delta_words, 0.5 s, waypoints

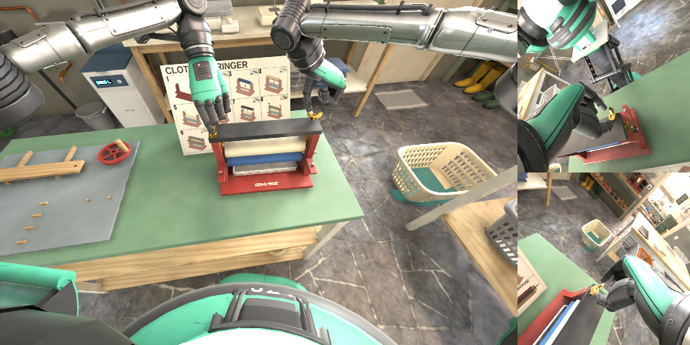R 152 305 431, 1 100 0, 96 -1 28, 12, tips 16 27 124, 15 66 125, 6 44 74, -10 40 66, -22 39 59. L -123 304 362, 0 100 -1, -27 1 96, 12, tips 15 -27 124, 15 -66 125, 6 -43 74, -10 -40 66, -21 -39 60. Base. Head 6 50. Camera 546, -1 82 58, 100 1 0

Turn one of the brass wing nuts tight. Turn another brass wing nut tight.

R left 1 up 2 near 1 ccw 62 close 1t500500500i500500500m500500500r500500500l500500500 L right 1 up 1 ccw 62 open 1t500500500i500500500m500500500r500500500l500500499 B500500500
